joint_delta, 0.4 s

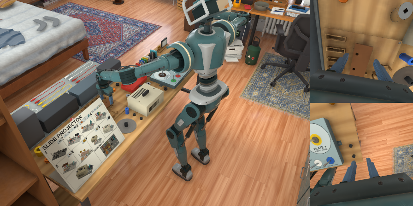R joints 75 85 -82 101 -92 84 1, 391 -473 152, 0 0 -100, 26 -96 0, 31. L joints 94 80 -121 85 94 -64 105, 390 533 55, -1 -1 -100, -98 -19 1, 74. Torso joints 445. Base. Camera -797 1195 1201, 55 -51 -67, -69 -73 -1

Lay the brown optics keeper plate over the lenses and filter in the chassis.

L486494497493503517498500 B500500500
